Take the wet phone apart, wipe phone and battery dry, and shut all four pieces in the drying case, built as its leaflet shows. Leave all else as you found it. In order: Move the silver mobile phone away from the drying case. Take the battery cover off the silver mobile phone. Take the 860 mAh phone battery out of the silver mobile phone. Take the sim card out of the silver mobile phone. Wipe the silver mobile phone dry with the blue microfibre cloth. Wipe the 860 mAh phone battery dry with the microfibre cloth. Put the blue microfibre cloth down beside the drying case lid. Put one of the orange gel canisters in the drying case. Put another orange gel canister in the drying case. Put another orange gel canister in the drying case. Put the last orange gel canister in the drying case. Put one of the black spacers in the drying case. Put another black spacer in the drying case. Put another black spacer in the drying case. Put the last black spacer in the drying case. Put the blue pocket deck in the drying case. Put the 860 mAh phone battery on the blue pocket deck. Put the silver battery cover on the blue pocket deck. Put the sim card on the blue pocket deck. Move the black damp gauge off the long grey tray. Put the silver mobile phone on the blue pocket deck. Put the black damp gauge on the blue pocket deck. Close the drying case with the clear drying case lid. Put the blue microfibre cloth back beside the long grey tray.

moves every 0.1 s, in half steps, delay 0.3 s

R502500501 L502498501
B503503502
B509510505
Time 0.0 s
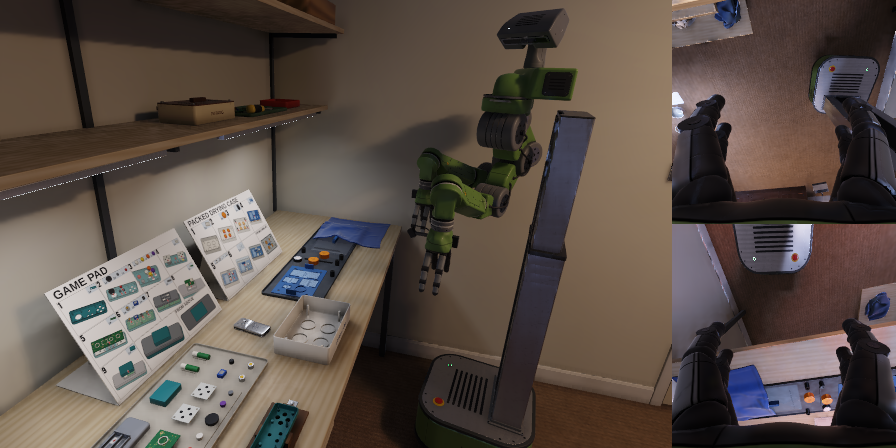C521 R587637611500600500458500409126t518426647i518574647m482574647r482426647e656593639 L573635502500600500543500590126t518574647i518426647m482426647r482574647e625593555

B519519511
B528528516
B535537520
B541543523
L493504495 B544546525
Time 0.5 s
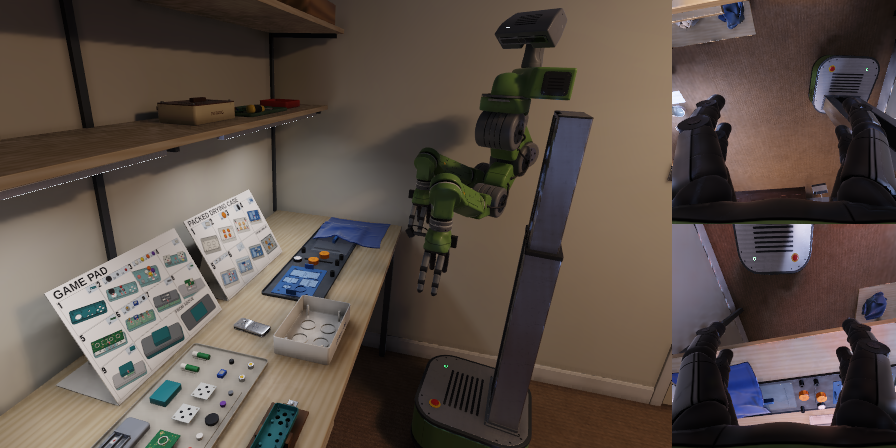C521 R579637607499600500460499408126t518426647i518574647m482574647r482426647e646593636 L568634497499600500541501591126t518574647i518426647m482426647r482574647e617593551

B545547526
B543546525
B540542524
B534536520
B527529516
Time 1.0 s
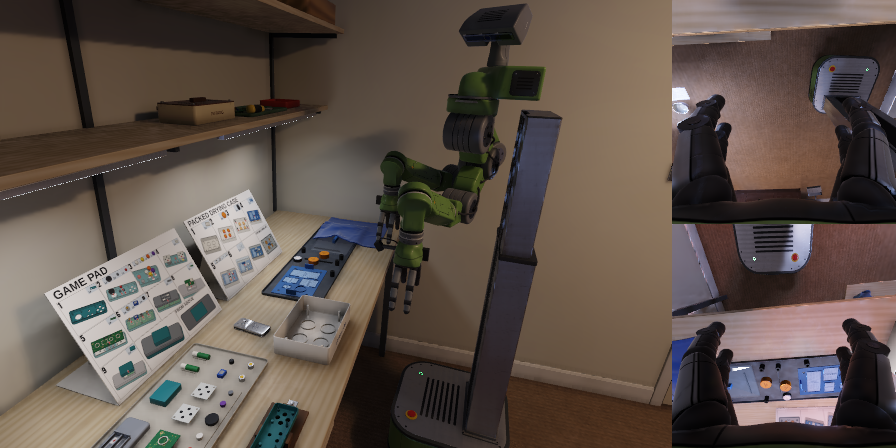C521 R545637586500600500468500405126t518426647i518574647m482574647r482426647e611593621 L544636475500600500532500595126t518574647i518426647m482426647r482574647e590593534

B519520511
B510509506
hold
hold
hold
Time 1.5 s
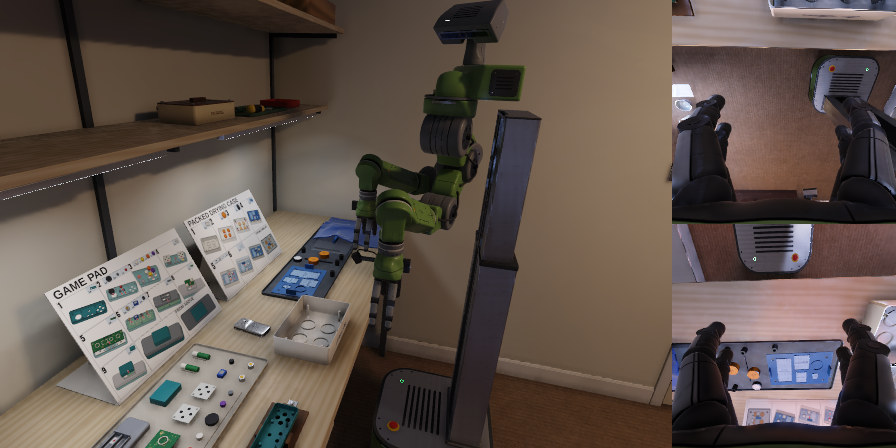C521 R528637572500600500473500404126t518426647i518574647m482574647r482426647e593593612 L533636462501600500527499596126t518574647i518426647m482426647r482574647e576593524

hold
hold
R495500496
hold
hold
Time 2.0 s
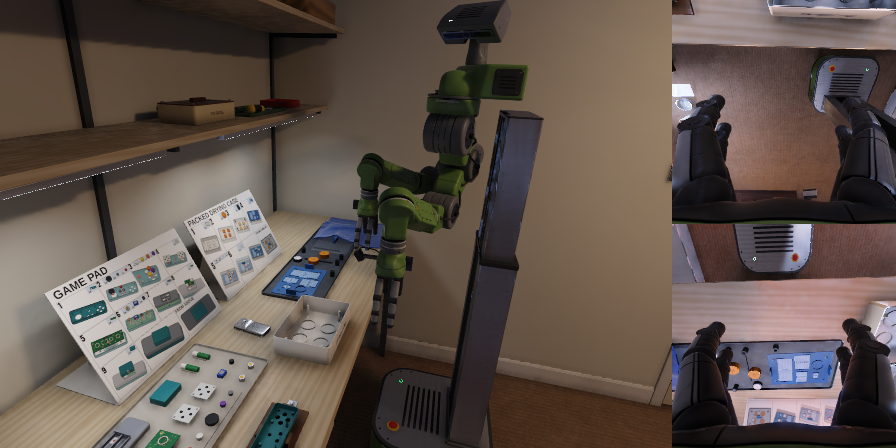C521 R529637573500600500473500404126t518426647i518574647m482574647r482426647e593593612 L535635463500600500527500596126t518574647i518426647m482426647r482574647e576593524

hold
L485504512500520500500t500496500i500504500m500504500r500496500
L462514518500542500500t500490500i500510500m500510500r500490500
L444520525500560500500t500488500i500512500m500512500r500488500
L437522526500568500500t500490500i500511500m500511500r500489500
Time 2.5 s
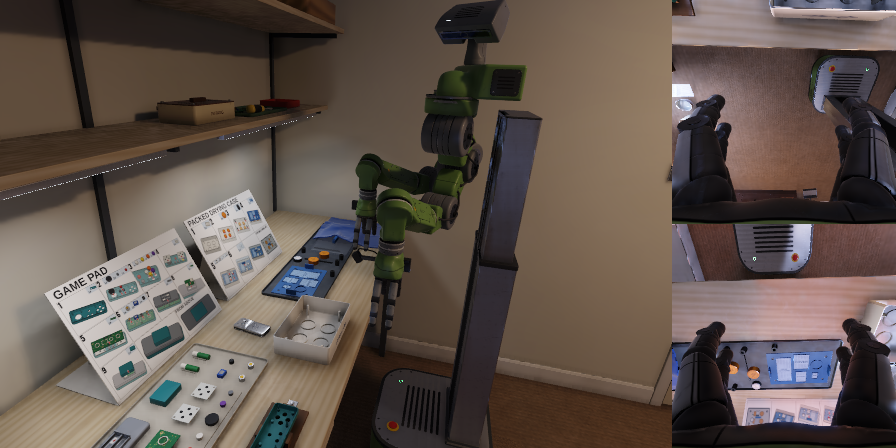C521 R529637573500600500473500404126t518426647i518574647m482574647r482426647e593593612 L533636464500600500532500595126t518573647i518427647m482427647r482573647e576593524

L434524529499572502500t500493500i500511500m500511500r500489500
L433524531501572503500t500495500i500511500m500511500r500489500
L435522532501572503500t500495500i500511500m500511500r500489500
L436522530499570502500t500494500i500511500m500511500r500489500
L436522530499572502500t500493500i500511500m500511500r500489500
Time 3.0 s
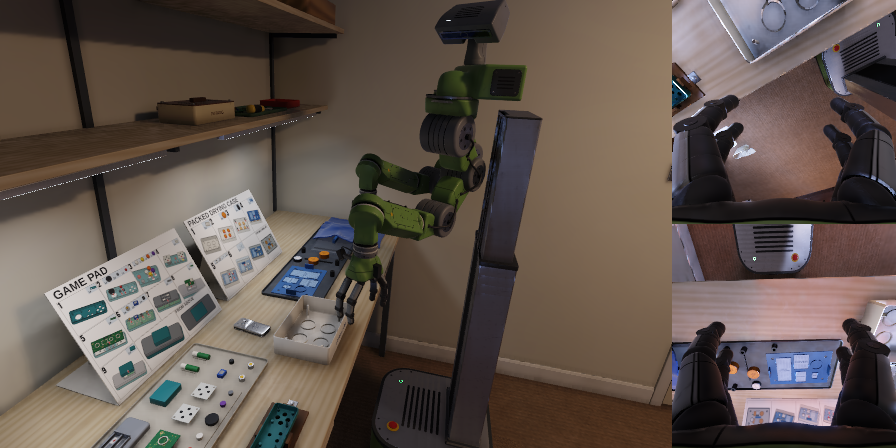C521 R529637573500600500473500404126t518426647i518574647m482574647r482426647e593593612 L516642470501600500581500559097t518558647i518445647m482445647r482555647e572598520

L434522529502572501500t500492500i500504500m500504500r500496500
L434524529502572501500t500491500i500505500m500505500r500495500
L436524530501570503500t500491500
L436522530501570503500t500500499i500506500m500506500r500494500
L436520530499572502500t500489499i500523496m500523496r500477496
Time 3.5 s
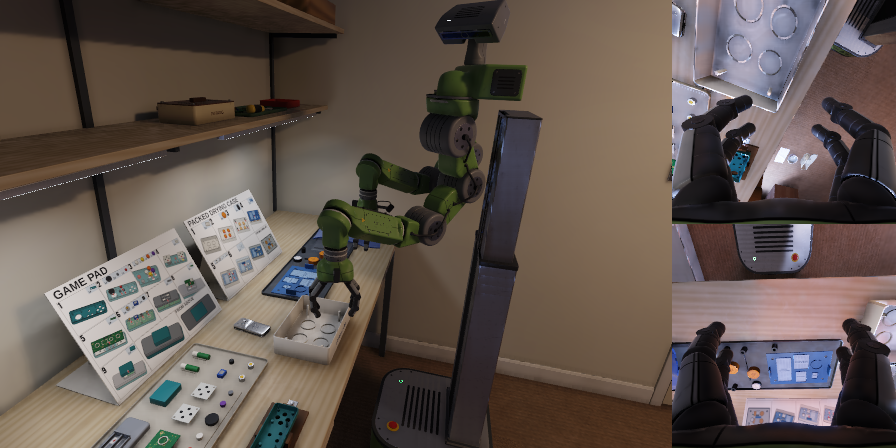C521 R529637573500600500473500404126t518426647i518574647m482574647r482426647e593593612 L499649478501600500600499497074t518547647i518457647m482457647r482543647e563603516

L436522530499572502500t500497500i500501500m500501500r500499500
L436522530499572502500
L436522530501572503500
L436522530501572503500
L436522530501572503500i500498500m500498500r500502500
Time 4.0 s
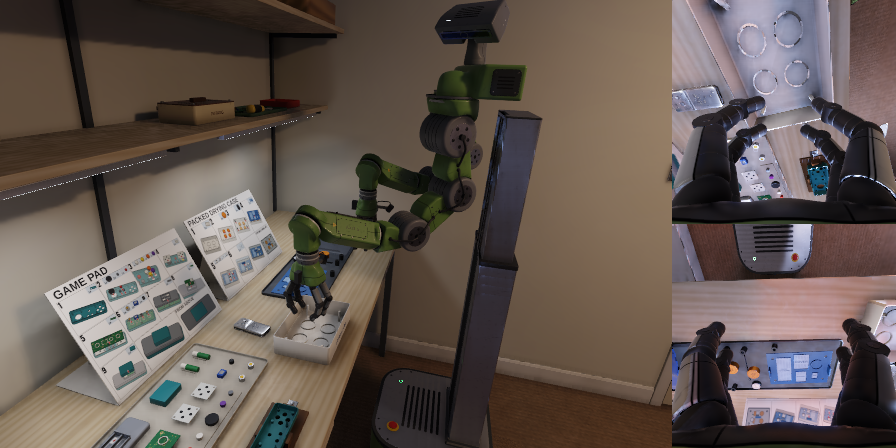C521 R529637573500600500473500404126t518426647i518574647m482574647r482426647e593593612 L481655486501600500577499436057t518539647i518466646m482466646r482534646e551605514

L436522530499572502500
L437522528499572502500
L436522530501572503500
L436522530501570503500
L439522527499568502500
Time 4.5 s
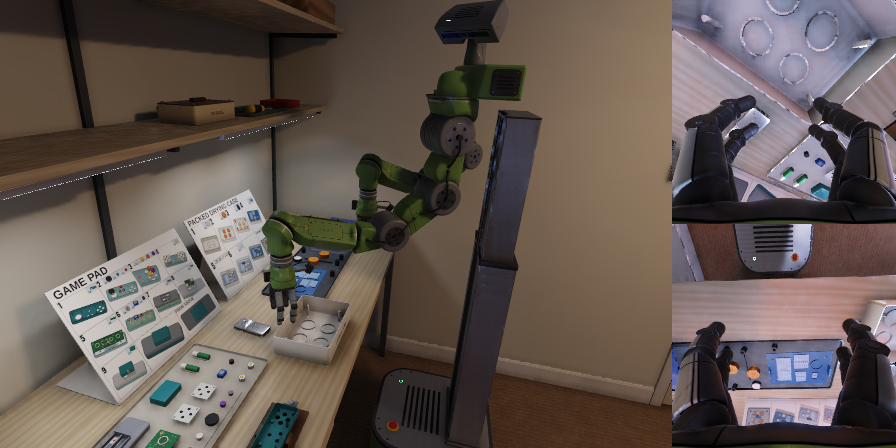C521 R529637573500600500473500404126t518426647i518574647m482574647r482426647e593593612 L463662493501600500522500402063t518540647i518461647m482461647r482539647e537605513

L451520523499558504500
L467520516499542504500
L484522509499522502500
L494520504
L502512501
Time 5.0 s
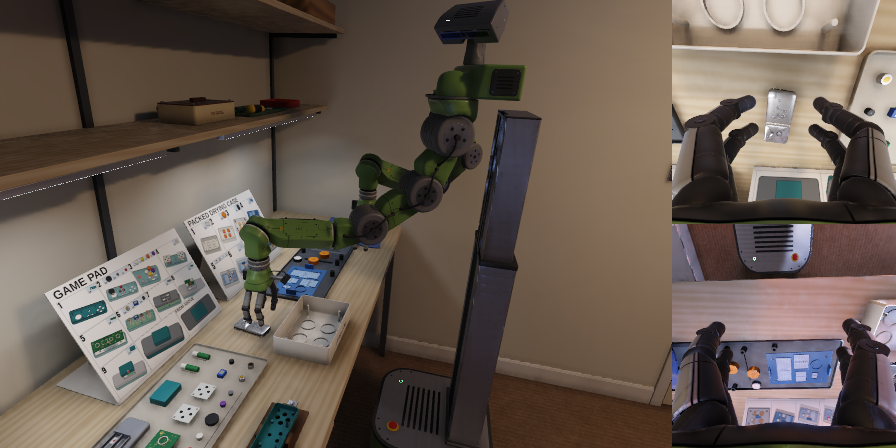C521 R529637573500600500473500404126t518426647i518574647m482574647r482426647e593593612 L448668500501600500467500406063t518540647i518461647m482461647r482539647e524600514

L502502501501500503500
hold
hold
hold
hold
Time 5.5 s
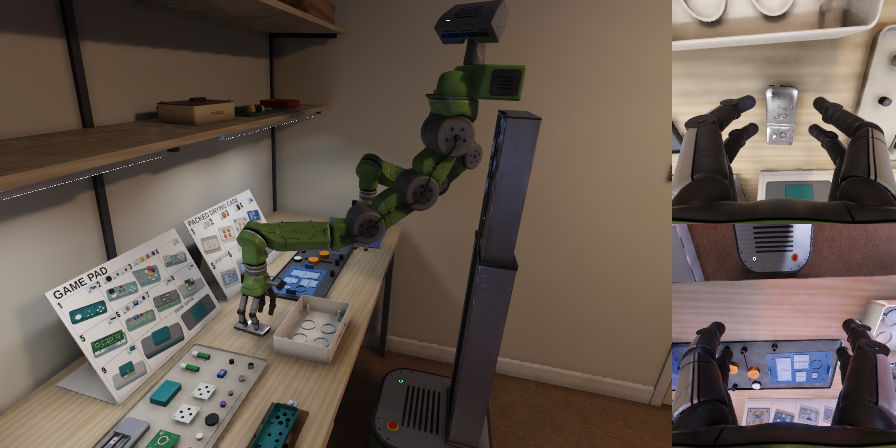C521 R529637573500600500473500404126t518426647i518574647m482574647r482426647e593593612 L447671500500600501464501407063t518540647i518461647m482461647r482539647e523600514

Re498498499 L504496501e500510500
hold
L504496501
hold
hold
hold
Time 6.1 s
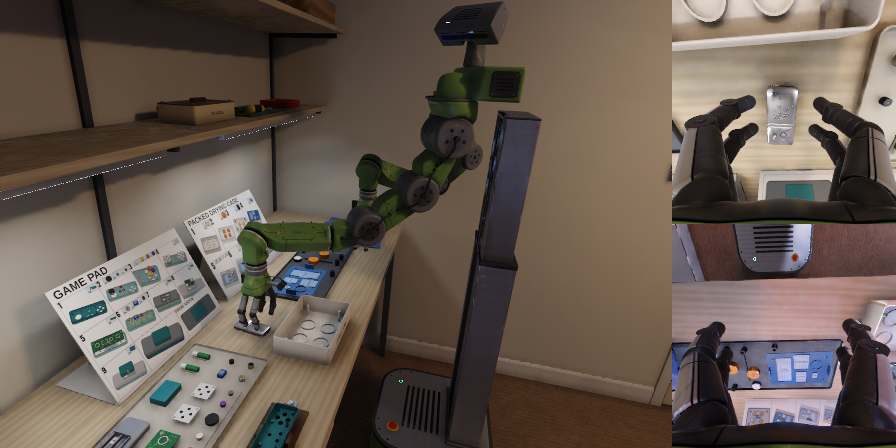C521 R529637573500600500473500404126t518426647i518574647m482574647r482426647e593593612 L448671500500600501464501407063t518540647i518461647m482461647r482539647e523602514

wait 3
L502512505498502499500
L502528507498504499500
L502534507499504502500
L501530503
L501524503
L502518501
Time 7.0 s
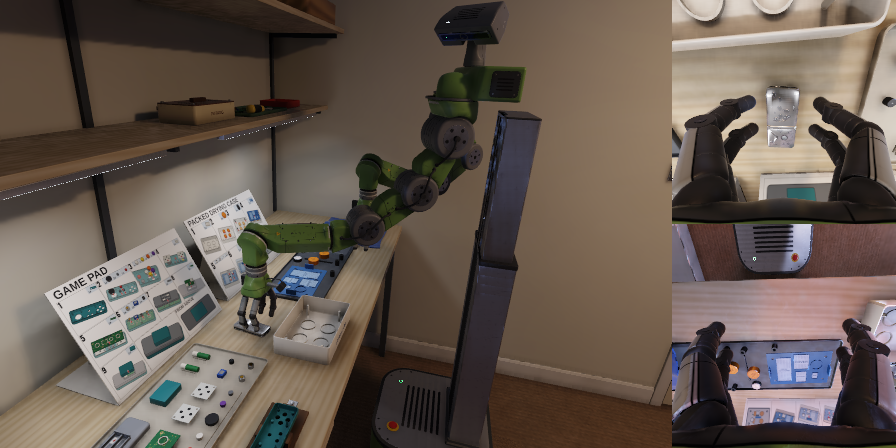C521 R529637573500600500473500404126t518426647i518574647m482574647r482426647e593593612 L448675501501600500462500407063t518540647i518461647m482461647r482539647e523602514

L504512501
L504506501
hold
hold
hold
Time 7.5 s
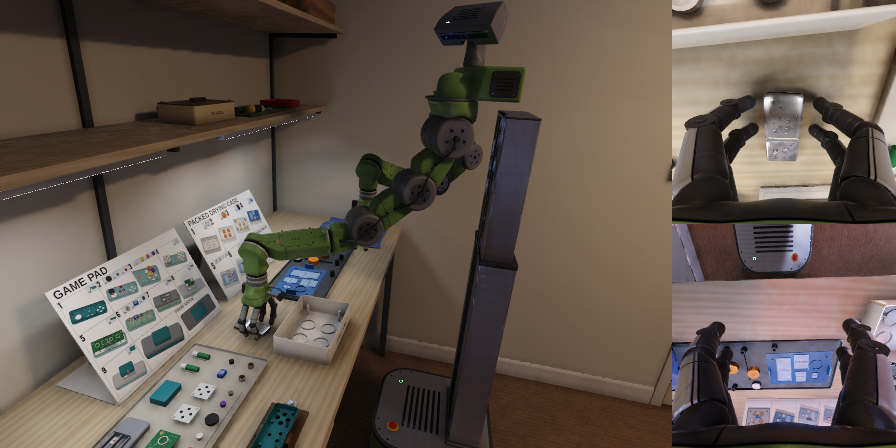C521 R529637573500600500473500404126t518426647i518574647m482574647r482426647e593593612 L447681501500600500462500408063t518540647i518461647m482461647r482539647e522602514

Lt500494500i500506500m500506500r500494500
Lt500489500i500511500m500511500r500489500
Lt500488500i500512500m500512500r500488500
Lt500498499i500503499m500503499r500497499
Lt500494499i500510498m500510498r500490498
Lt500489497i500516496m500517496r500484496
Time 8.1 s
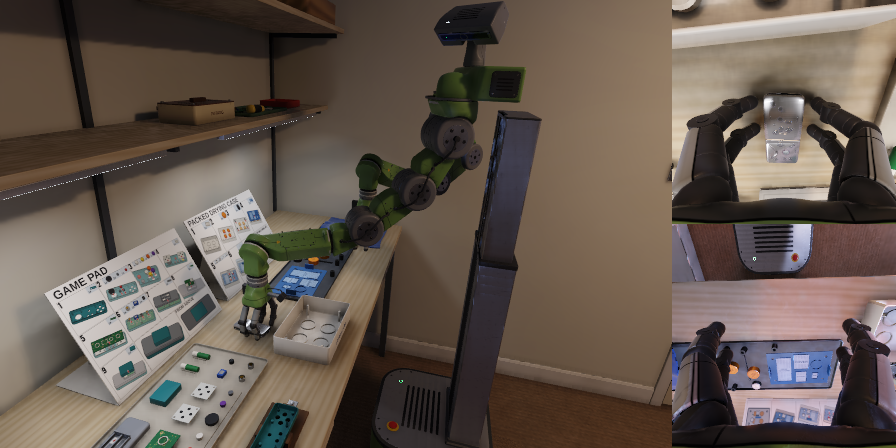C521 R529637573500600500473500404126t518426647i518574647m482574647r482426647e593593612 L448681501500600500462500408049t518532647i518467647m482467647r482533647e522602514

Lt500485496i500521494m500521494r500479494
hold
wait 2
R497498533 L505468504
R491498567 L509438510
R488500593 L521420529500496500500
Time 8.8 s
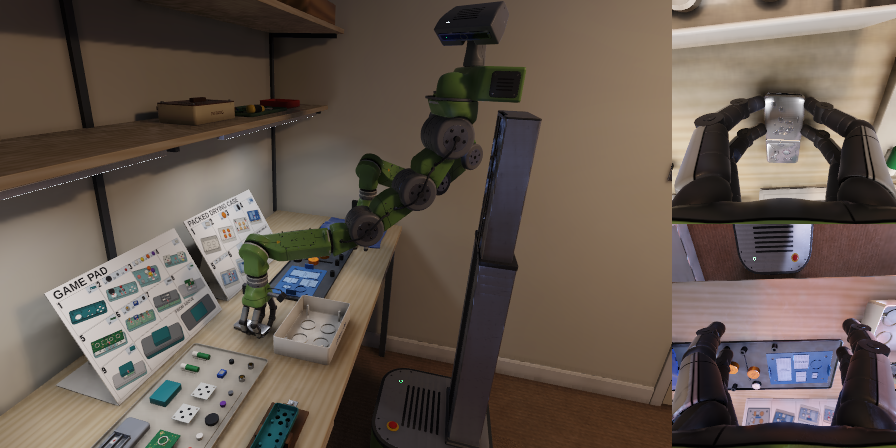C521 R529637573500600500473500404126t518426647i518574647m482574647r482426647e593593612 L448681501500600500462500408041t518528646i518472646m482472646r482528646e522602514

R487500606e515508516 L537420550500488500500
R489500613e514502514 L554440568500468500500e549520528
R491498614e511502510 L566466583501450498500e559528532
R498500612e510506508 L577490594501444496500e532520518
R500498611 L579496599501446498500e569520531
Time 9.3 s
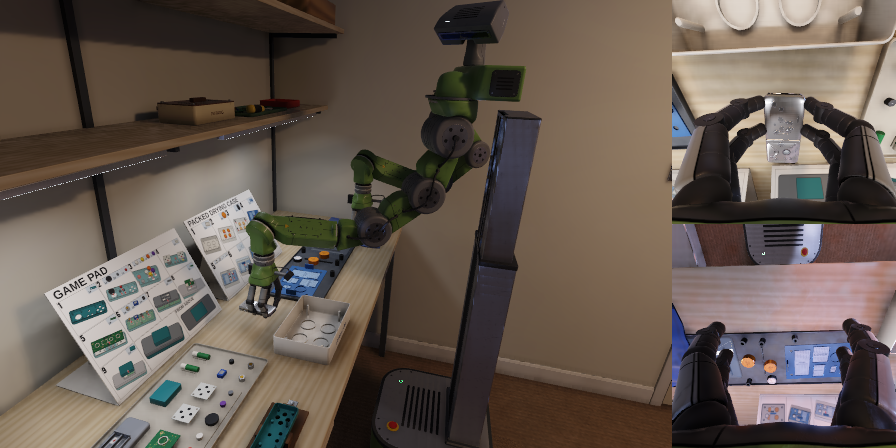C521 R525637596500600499473499404126t518426647i518574647m482574647r482426647e597593617 L454664510499600499472499404041t518528646i518472646m482472646r482528646e532605519

R504500612 L585500601500448500500
R509500612e499504504 L587500600503450499500e544512514
R510500601 L591498596503452499500
R509498588 L595498591502452501500
R507498564 L599500587503454499500
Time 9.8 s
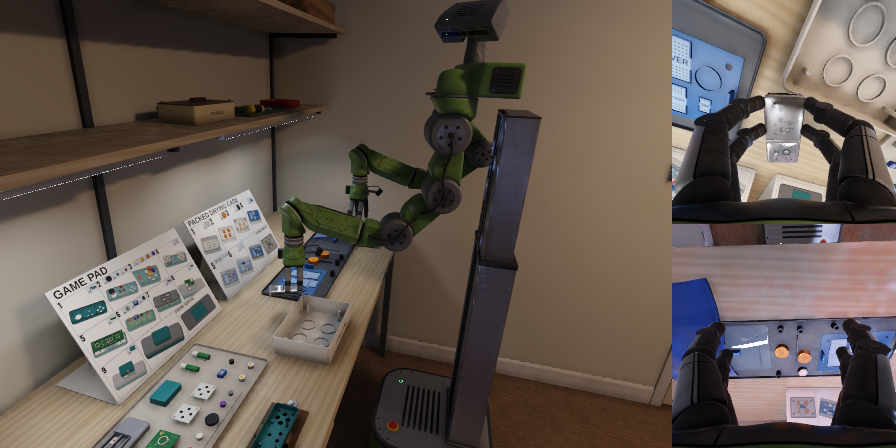C521 R525637626500600499473499404126t518426647i518574647m482574647r482426647e599593618 L475663535500600499520499402041t518528646i518472646m482472646r482528646e550611526

R504498542 L602500583503456499500
R503500520 L603500580501456498500
L606498578503456499500
L604498576503458499500
R501498498 L604502576503458499500
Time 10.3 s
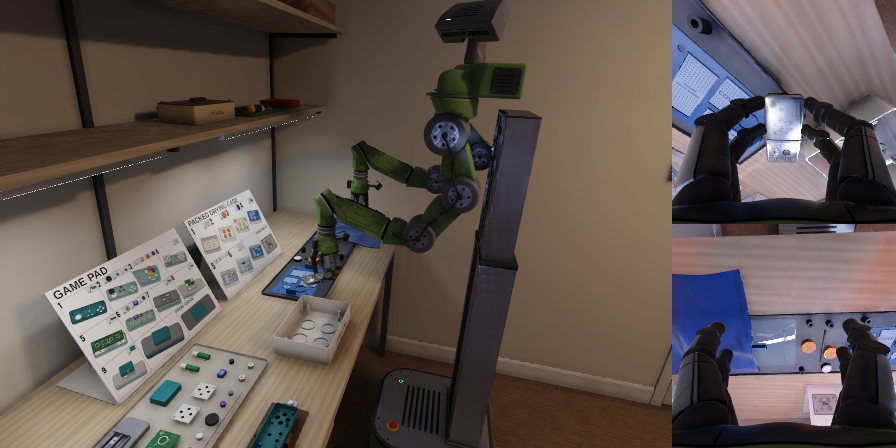C521 R526637641500600499474499404126t518426647i518574647m482574647r482426647e598593619 L500663558500600499558499418041t518528646i518472646m482472646r482528646e569612526

L595512568503456499500
L581524559503456499500
L561540543501472496500
L540548529
L524550517503498499500
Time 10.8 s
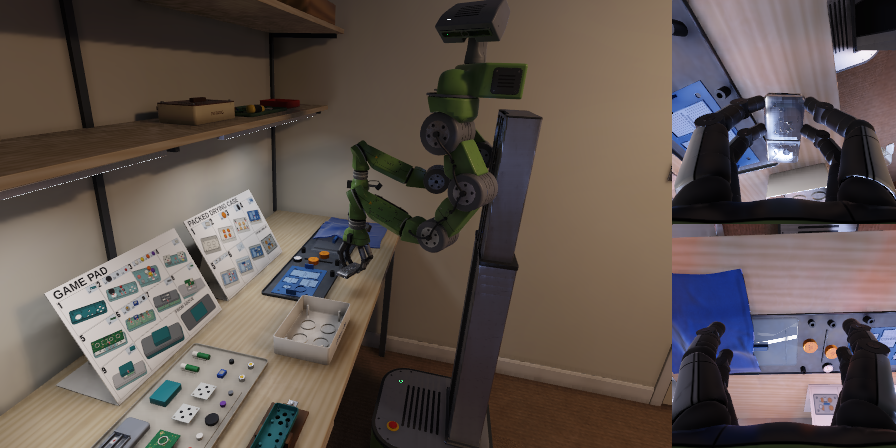C521 R526637641500600500473500404126t518426647i518574647m482574647r482426647e598593619 L525665576499600499584500446041t518528646i518472646m482472646r482528646e578609521

L514546507
L508536503
L504528499
L503518499
L502512501
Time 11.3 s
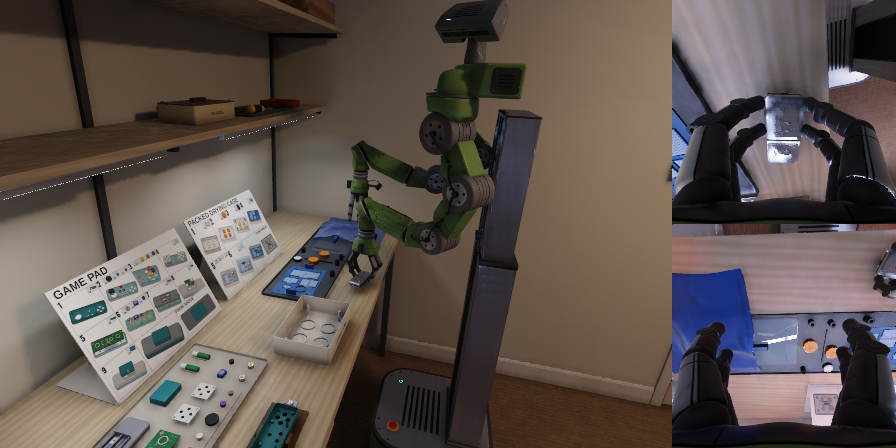C521 R526637641500600500473500404126t518426647i518574647m482574647r482426647e598593619 L531678581501600500587499450041t518528646i518472646m482472646r482528646e578612520

hold
hold
hold
hold
L501500498
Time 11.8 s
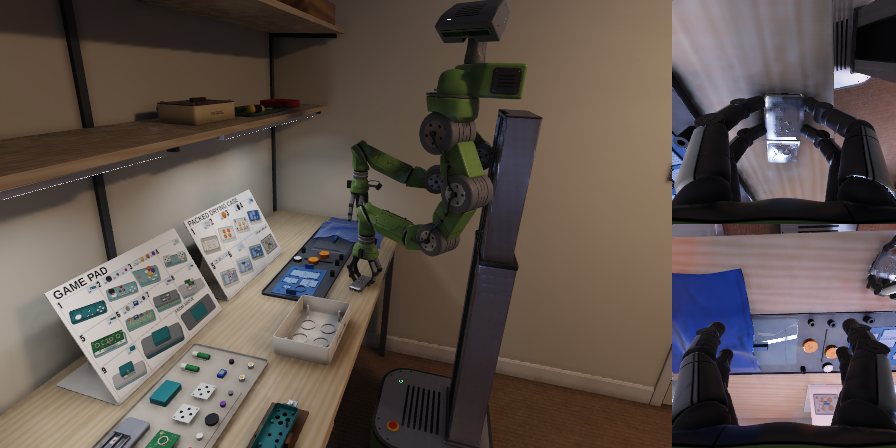C521 R526637641500600500473500404126t518426647i518574647m482574647r482426647e598593619 L531681581500600500587500450041t518528646i518472646m482472646r482528646e578612520

R503498499 L501500496
hold
R503498499
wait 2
Rt500505500i500495500m500495500r500505500 Lt500493499i500510498m500510498r500490498
Rt500511500i500489500m500489500r500511500 Lt500499500i500501500m500501500r500499500
Rt500512500i500489500m500489500r500511500 Lt500501500i500499500m500499500r500501500
Rt500510499i500489499m500489499r500511499 Lt500501500i500498500m500498500r500501500
Rt500507500i500489500m500489500r500511500 Lt500502500i500498500m500498500r500502500
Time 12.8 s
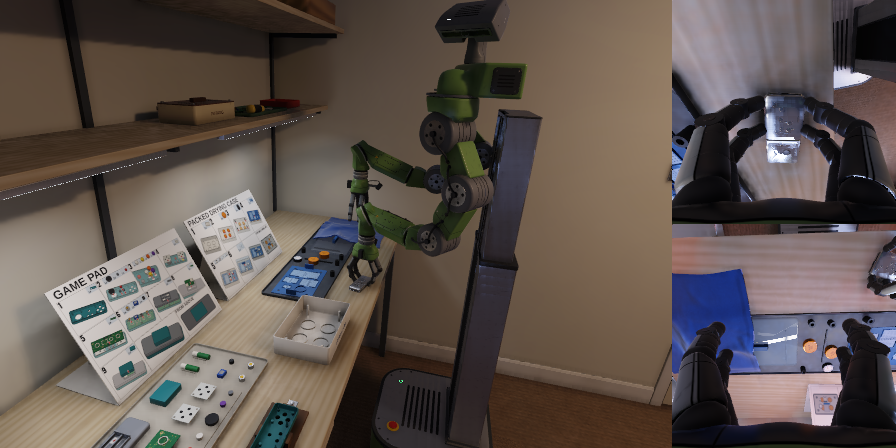C521 R526637641500600500473500404126t518429647i518571647m482571647r482429647e598593619 L531681581500600500587500450041t518529646i518472646m482471646r482529646e578612520

Rt500505500i500489500m500489500r500511500 L501494498t500503500i500498500m500498500r500502500
Rt500505500i500488500m500488500r500512500 L492470497t500508500i500493500m500493500r500508500
Rt500506500i500489500m500489500r500511500 L485448495500504500500i500493500m500493500
Rt500507500i500489500m500489500r500511500 L479448493497522503500
Rt500508500i500495500m500495500r500505500 L476464491494544506500i500497500
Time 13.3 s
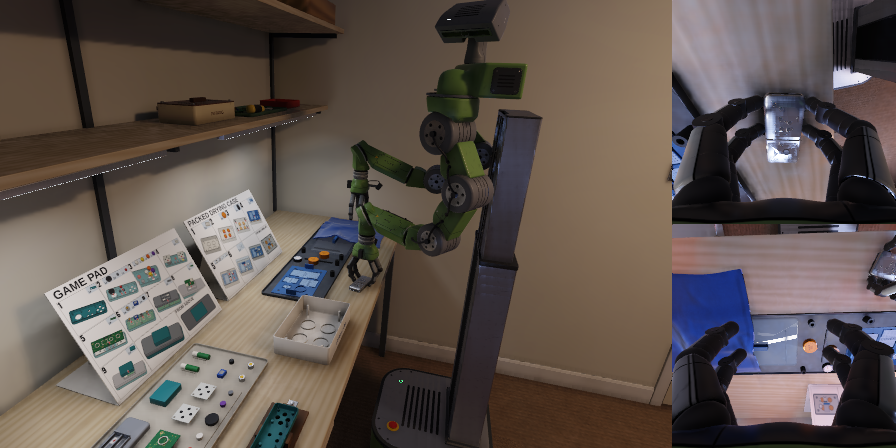C521 R526637641500600500473500404093t518443647i518553647m482553647r482447647e598593619 L531680580500600500587500450048t518532647i518469646m482468647r482532647e578612520

Rt500509500i500496500m500496500r500504500 L476478491491560507500
Rt500509500i500498500m500498500 L479488493490566509500
Rt500504500i500487499m500487499r500513499 L479492493492570510500
Ri500499500m500499500r500501500 L474490491494570511500
Rt500505499i500495499m500495499r500505499 L468490488496568511500
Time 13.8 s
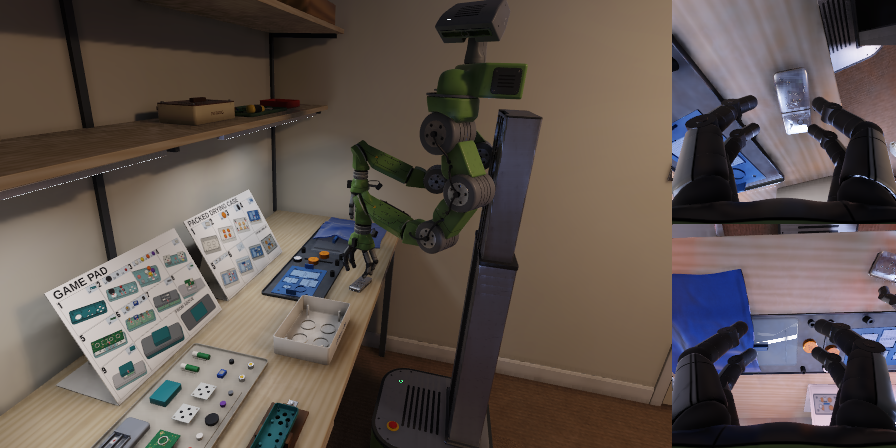C521 R526637641500600500473500404071t518455647i518542647m482542647r482458647e598593619 L524670578496600496565500424060t518539647i518462646m482462646r482538646e577611522

Rt500502500i500505500m500505500r500495500 L469490487497570514500
L469490487497570514500e514514486
L467490484500570513500e516512486
L467490486502570513500
L467488486503570514500
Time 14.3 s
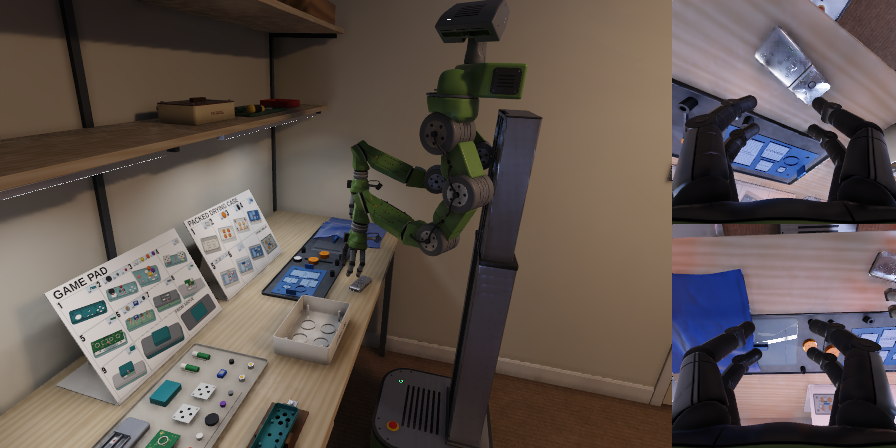C521 R526637641500600500473500404060t518461646i518537646m482537646r482463646e598593619 L516668576483599499507500400061t518539647i518462646m482462646r482538646e579613519

L467490486504570512500
R500500494500498500500 L465490485507570511500
R487510470500484500500 L465490485509570512500
R473520446500468500500 L465490485509570512500
R460528422500456500500 L463490485509570510500
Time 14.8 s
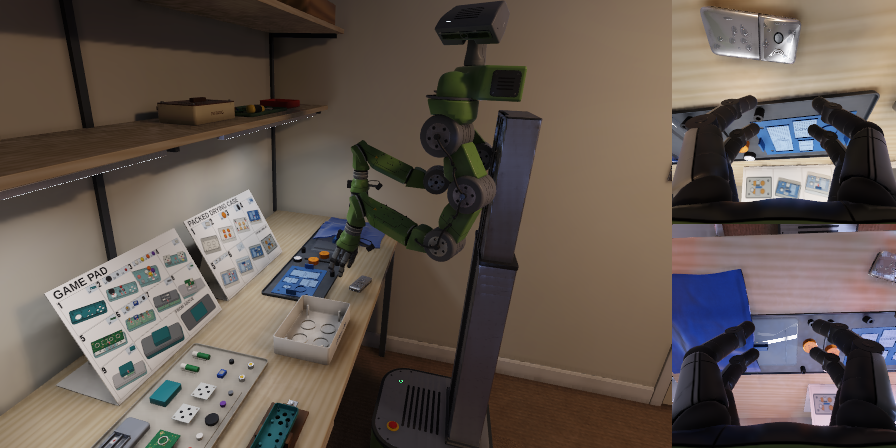C521 R526637641500600500473500404064t518460647i518540646m482540646r482460646e598594619 L507665573477596515446501416061t518539647i518462646m482462646r482538646e583615518

R454532409500448500500e472504496 L463490485510570508500
R452534404500444500500 L462492486511570506500
R452534404497444501500 L462490486511570504500
R452534404497444501500 L462490486512570502500
R452534404497444501500 L462490486513570500500
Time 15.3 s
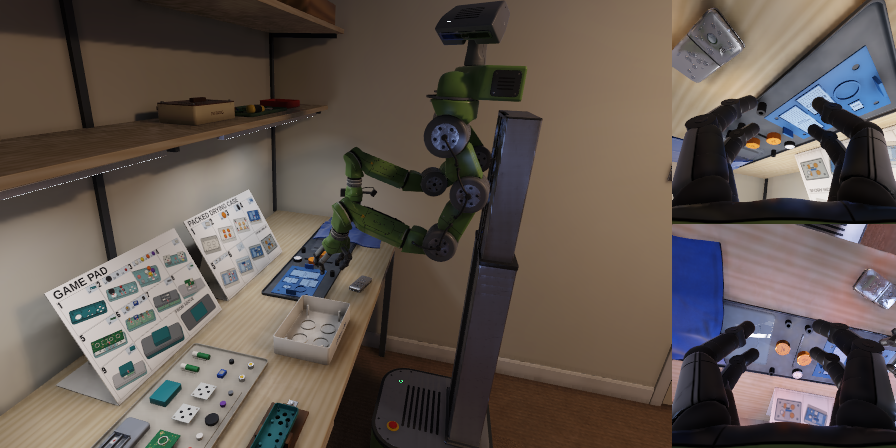C521 R517644623501600501508501400064t518460647i518540646m482540646r482460646e591595618 L497663570486592536407500464061t518539647i518462646m482462646r482538646e576616523

R450534401497444503500 L462490486511570500500
R452532404497444503500 L462488486511568498500
R457530412499450502500 L465490490510562497500
R465524426499458502500 L471492492508552496500
R475518446497468503500 L481492493505538498500
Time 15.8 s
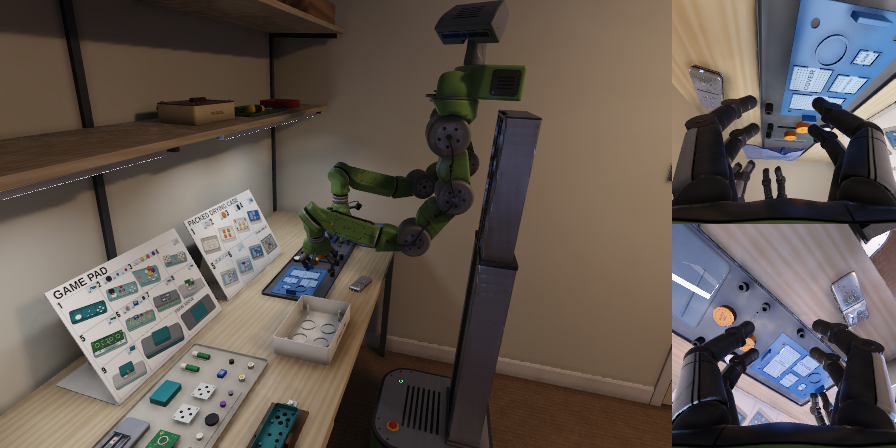C521 R504653598501600500556500417064t518460647i518540646m482540646r482460646e577597612 L488660567513587547404500527061t518539647i518462646m482462646r482538646e552612526

R482510466497478503500 L491492497503526499500
R493504483 L498496499501514498500
R501500496499496502500
hold
hold
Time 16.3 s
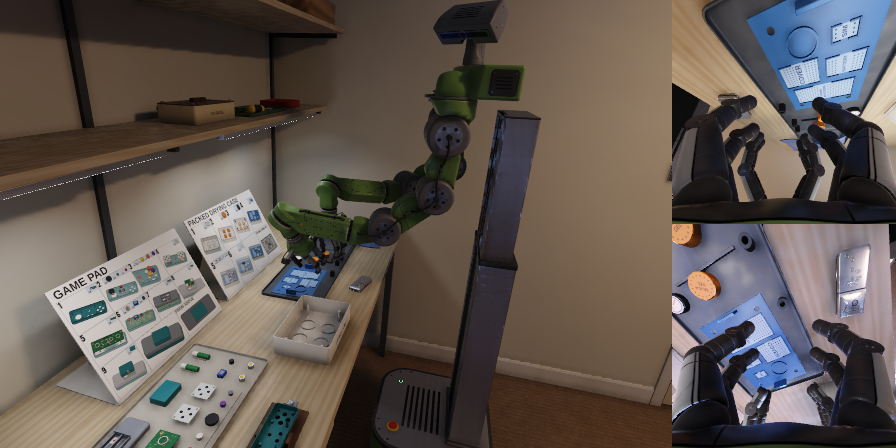C521 R496658582501600500578500438064t518460647i518540646m482540646r482460646e569597607 L482659564533584543421500561061t518539647i518462646m482462646r482538646e538607528

hold
hold
L501498503
R501498503
L503498503
hold
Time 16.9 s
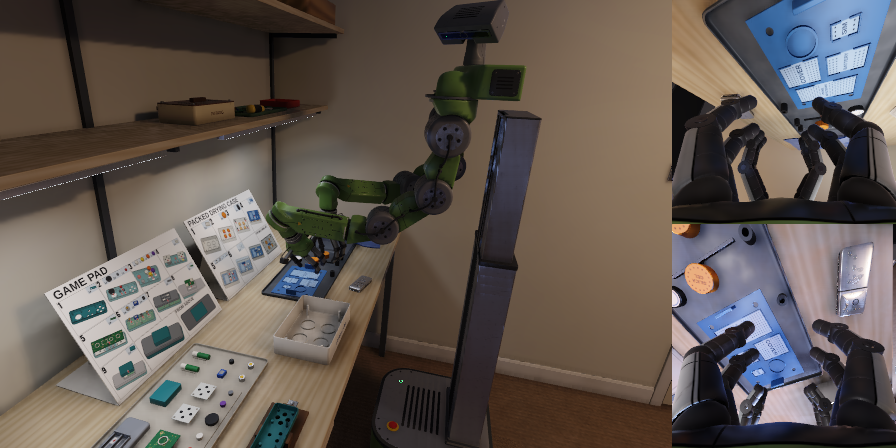C521 R496659582500600500579500438064t518460647i518540646m482540646r482460646e569597607 L482659565534584543421500562061t518539647i518462646m482462646r482538646e537606528

hold
hold
B497498502
B488492508
B475483516
L510494502499500502500 B463475524
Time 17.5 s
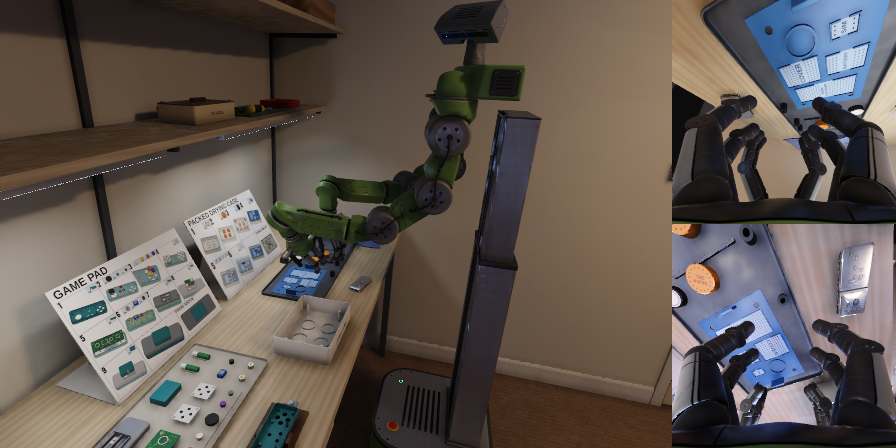C521 R496659583500600500579500438064t518460647i518540646m482540646r482460646e570597607 L482659565534584543421500561061t518539647i518462646m482462646r482538646e538606528

B455470528
B452468530
B454469529
B461474525
B472481518
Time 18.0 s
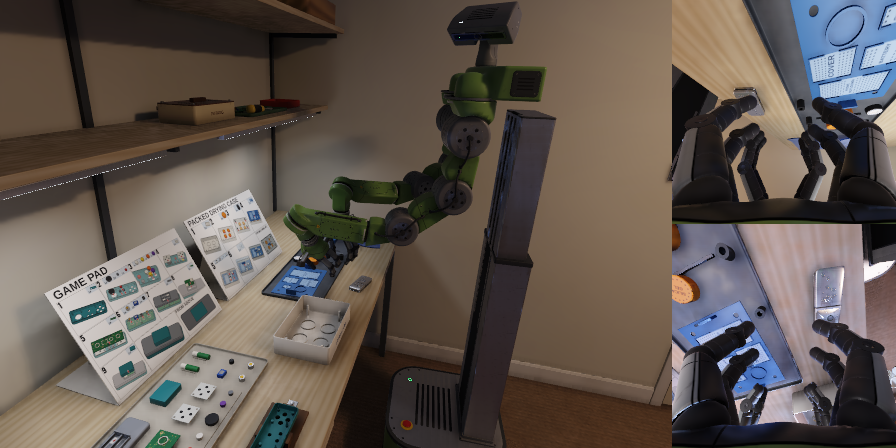C521 R514658581500600500583500444064t518460647i518540646m482540646r482460646e589597612 L502659562531584545417500555061t518539647i518462646m482462646r482538646e564607530

B485490510
hold
L492504497
hold
hold
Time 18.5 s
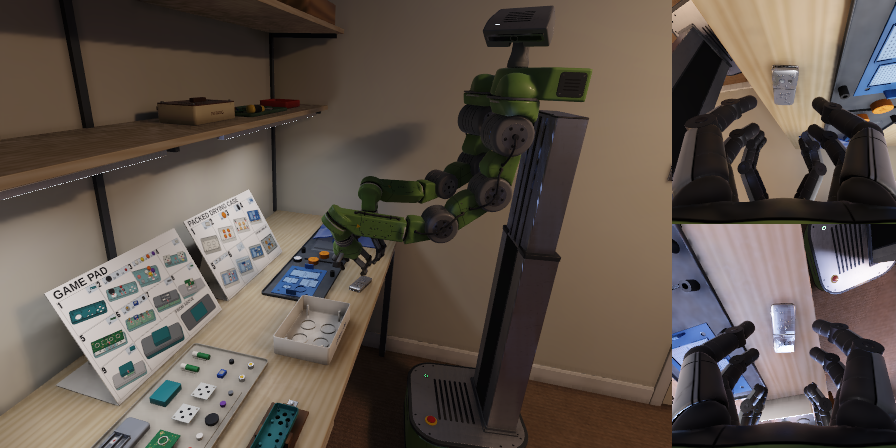C521 R532658581500600500587500450064t518460647i518540646m482540646r482460646e600597615 L520658561527584547413500550061t518539647i518462646m482462646r482538646e579607532

hold
hold
hold
hold
hold
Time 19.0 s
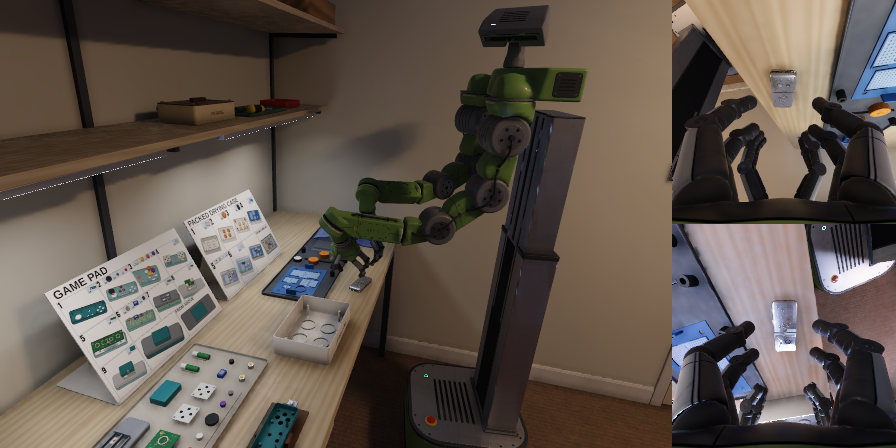C521 R530658580500600500587500450064t518460647i518540646m482540646r482460646e600597615 L519659560527584547413500550061t518539647i518462646m482462646r482538646e579607532

hold
R503518503 L505514504
R504536506500498500500 L510530508499498502500
R506548506499496502500 L513540511499496502500
R504546506499496502500 L511540510
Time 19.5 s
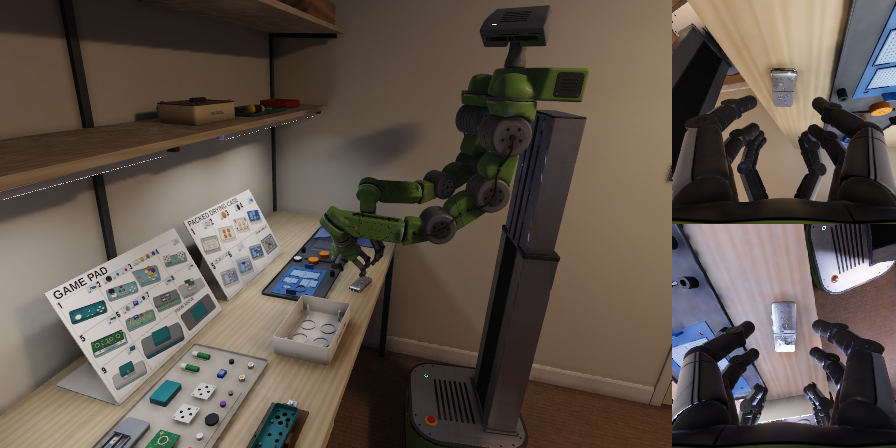C521 R530659580500600500587500450064t518460647i518540646m482540646r482460646e600597615 L519659561527584547413500550061t518539647i518462646m482462646r482538646e579607532

R504538506 L507532509500498500500
R501524504 L504520506
R501510503 L503508503
R504502501 L504502501
R504498501499498502500
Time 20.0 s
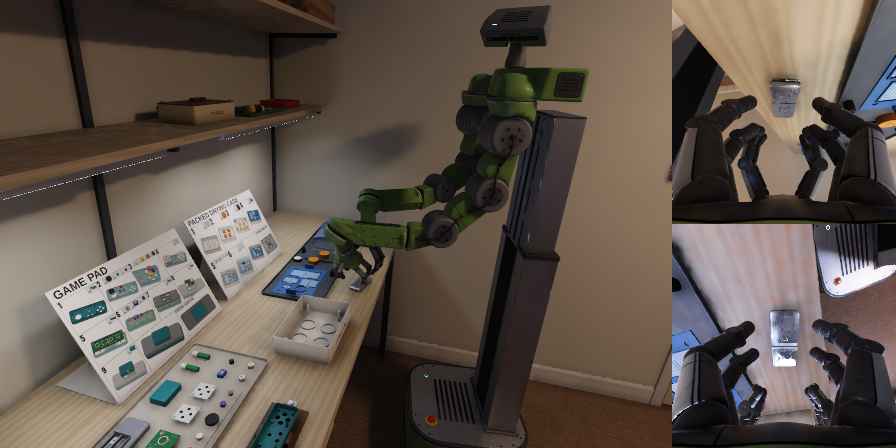C521 R531670581500600500588500452064t518460647i518540646m482540646r482460646e600601615 L521669563526584548412500548061t518539647i518462646m482462646r482538646e581610533

R502498501
hold
hold
hold
hold
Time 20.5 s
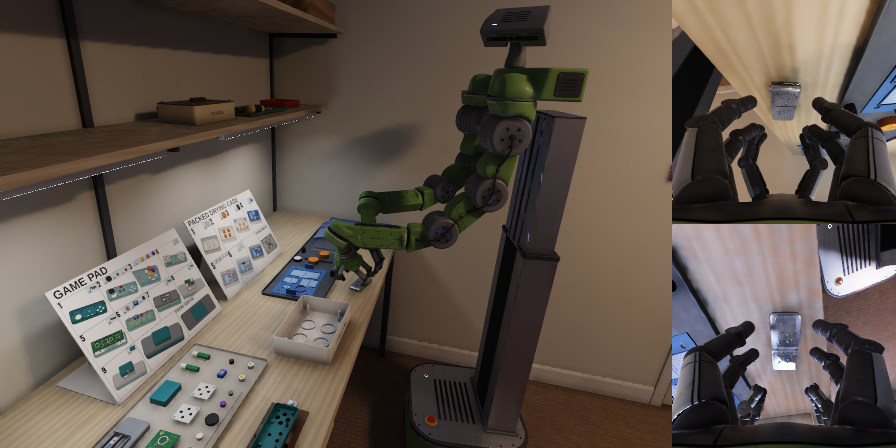C521 R531671581500600500588500453064t518460647i518540646m482540646r482460646e600601615 L521670563526584548412500548061t518539647i518462646m482462646r482538646e582610533

hold
hold
hold
R504498501
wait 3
R501514496501502498500 L505508508
R500528494501504498500 L510520514
R500532494 L513530517
R501530496 L512532519499502502500
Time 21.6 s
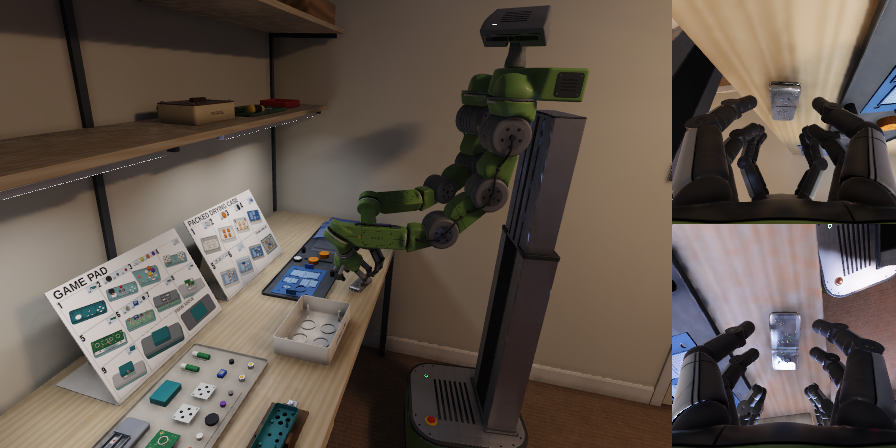C521 R531671581500600500588500453064t518460647i518540646m482540646r482460646e600601615 L521670563526584548412500548061t518539647i518462646m482462646r482538646e582611533

R503524499499502502500 L511528517
R502518501 L509520512
R502512501 L506512506500500500500
R503508503 L505508504
hold
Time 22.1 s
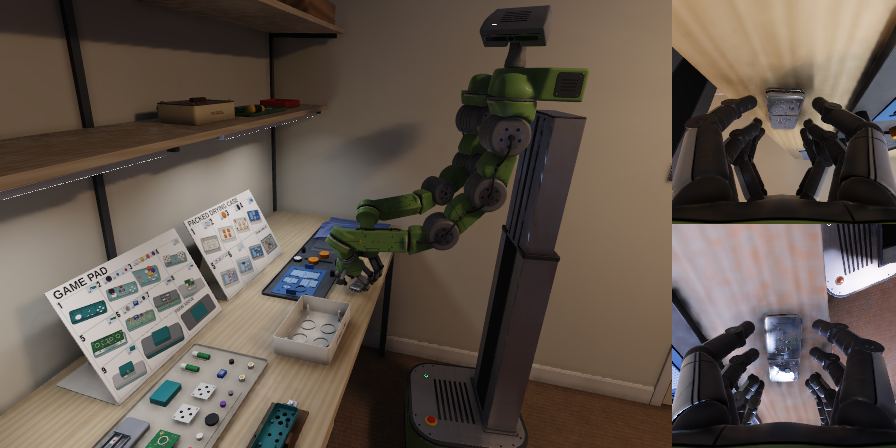C521 R531679580500600500587500451064t518460647i518540646m482540646r482460646e599603614 L523677567526584547413500549061t518539647i518462646m482462646r482538646e583612534

R502500501
hold
hold
Rt500503500i500497500m500497500r500503500
Rt500508500i500492500m500492500r500508500
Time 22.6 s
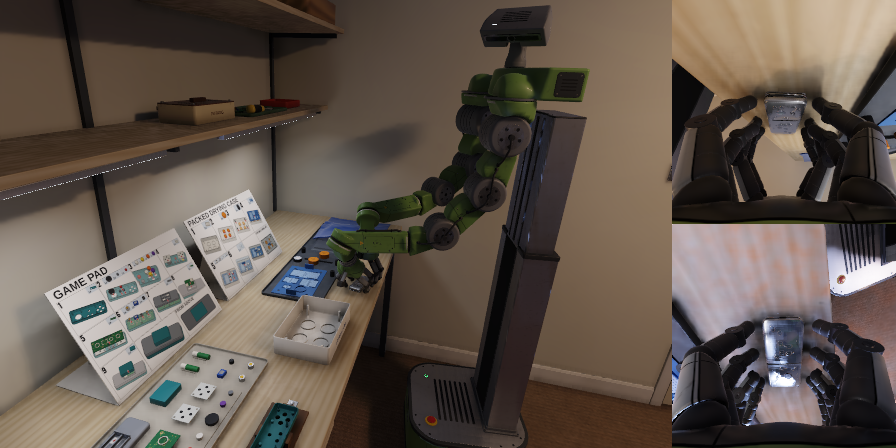C521 R531681580500600500587500451064t518460647i518540646m482540646r482460646e599604614 L524679568527584547413500549061t518539647i518462646m482462646r482538646e583613534

Rt500512500i500488500m500488500r500512500 Li500499501
Rt500511500i500488500m500488500r500512500
Rt500504499i500494499m500494499r500506499
Rt500508498i500487497m500488497r500512497
Rt500514496i500480494m500481494r500519494
Rt500514496m500481494r500520494 Li500498500
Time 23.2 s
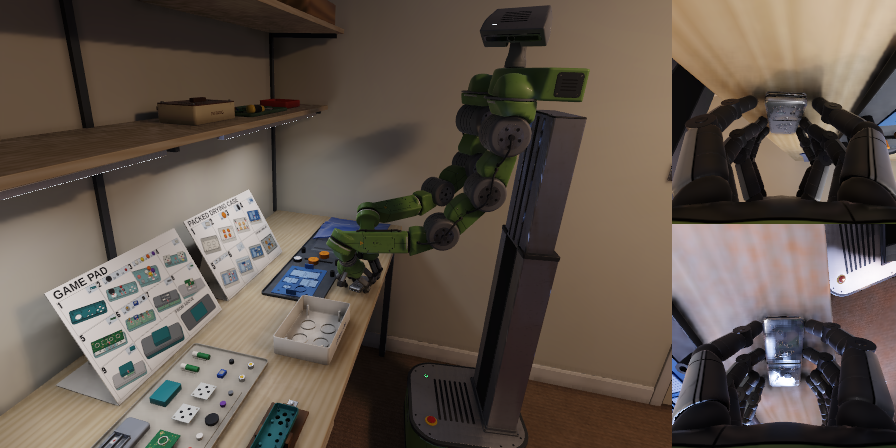C521 R531681580500600500587500451043t518471647i518529646m482529646r482470646e599604614 L524679568527584547413500549060t518539647i518462647m482462646r482538646e583613534

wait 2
Lt500494500i500505500m500506500r500494500
Lt500489500i500511500m500511500r500489500
Lt500488500i500512500m500512500r500488500
L501498503t500488500i500512500m500512500r500488500
Lt500501500i500510500m500505500r500495500
Li500500499m500505500r500495500
Lt500492498i500509498m500507498r500493498
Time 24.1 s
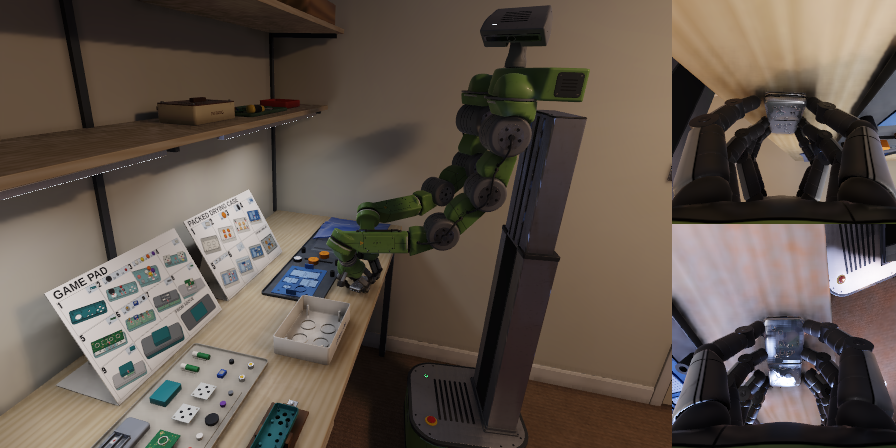C521 R531681580500600500587500451040t518472646i518528646m482528646r482472646e599604614 L524679568527584547413500549043t518529647i518470647m482472647r482528647e583613534

Lt500483496i500516495m500515495r500485495
Lt500478494i500524493m500520492r500479492
Lt500481494i500524492r500484494
Lt500480493i500526491m500510496r500490496
Lt500481494m500505499r500496499
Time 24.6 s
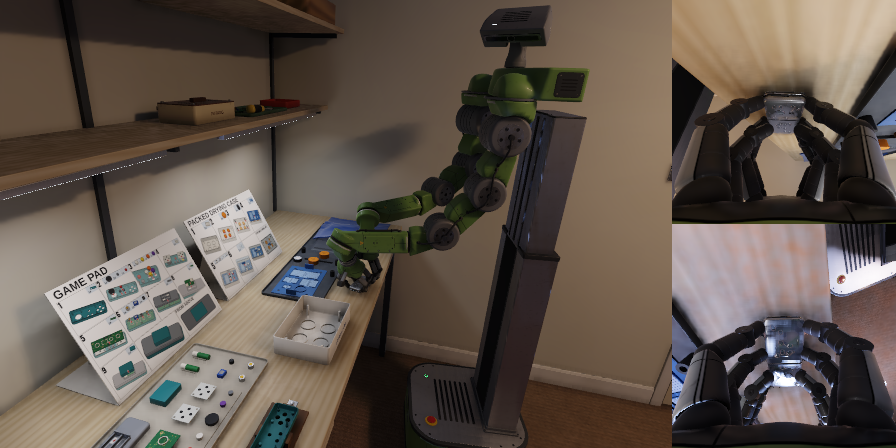C521 R531681580500600500587500451040t518472646i518528646m482528646r482472646e599604614 L524679568526584547413500549040t518528647i518472646m482486644r482515644e583613534

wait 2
R504498506
R507498511
R509500516
R510496514
R509482512
